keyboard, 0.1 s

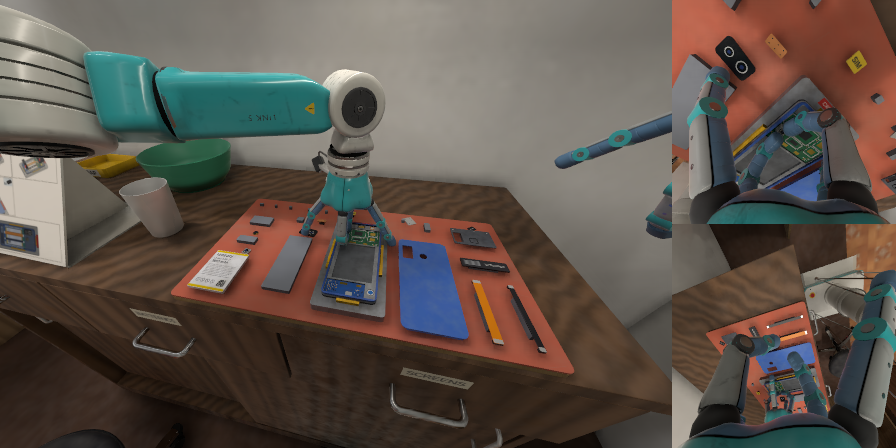R 275 105 144, -1 100 1, -97 0 -26, 16, tips 0 -15 123, 96 0 109, 0 15 123, -96 0 109. L 18 261 310, 0 100 0, 20 0 98, 6, tips 0 9 110, 76 0 122, 0 -10 110, -81 0 120. Base. Camera 291, 0 60 80, 100 0 0

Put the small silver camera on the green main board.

R> x1 L> z5
